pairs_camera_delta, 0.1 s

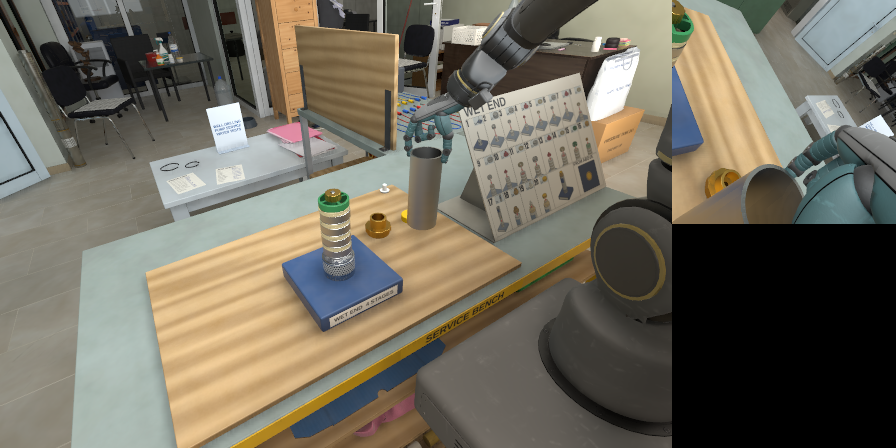R 167 -129 656, 7 83 56, -82 -27 50, 36, tips 12 7 105, 13 72 106, 6 38 52. Base. Camera 1273, -7 -83 -56

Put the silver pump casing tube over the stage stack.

position x=-31 y=-38 z=-46 rotation rx=-0.7 ry=-8.3 rz=-5.6 grip=-15 thumb thumb_x=+1 thumb_y=+19 thumb_z=-2 index index_x=+1 index_y=-18 index_z=-2 middle middle_x=+0 middle_y=+0 middle_z=+0
